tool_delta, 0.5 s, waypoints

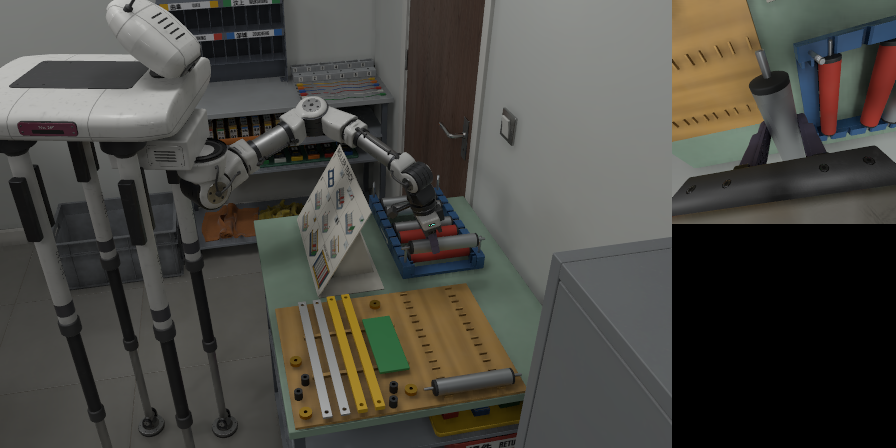R 248 1024 1482, 25 97 5, -18 0 98, 37. Base. Camera 1169, -1 54 84, 100 2 0

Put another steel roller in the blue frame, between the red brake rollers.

R491619533500500501490 B500500500
